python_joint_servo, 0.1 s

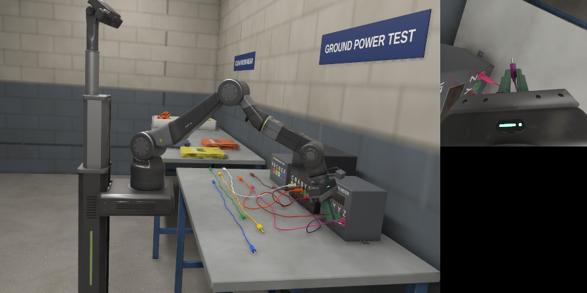R joints 31 62 49 1 46 25, 678 -447 947, 33 -19 -92, -80 -57 -17, 12. Torso joints 512. Base. Camera 84 -1546 1370, 18 97 -17, 98 -17 7
arm.servo_j([0.543, 1.088, 0.863, 0.012, 0.797, 0.436])
arm.gripper.move(0.012)
torso.move(0.512)
base.move(0.000, 0.000, 0.000)

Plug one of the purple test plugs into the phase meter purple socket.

arm.servo_j([0.515, 1.050, 0.928, 0.054, 0.787, 0.285])
arm.gripper.move(0.006)
